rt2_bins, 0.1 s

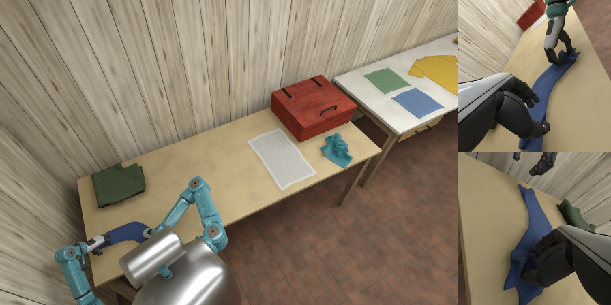R 436 -74 817, 1 0 -100, 97 24 1, 24, tips 16 27 125, 21 66 126, 4 66 125. L 551 122 898, 1 -8 -100, -18 98 -8, 40, tips 15 -19 124, 21 -74 126, 4 -74 125. Base. Camera -295 29 2299, 44 -44 -78, -74 -67 -4

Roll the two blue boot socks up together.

0 129 128 128 128 128 128 213 127 129 128 128 127 128 128 126 128 128 128 128 128 128 128 149 128 128 128 128 128 128 128 128 128 128 128 128
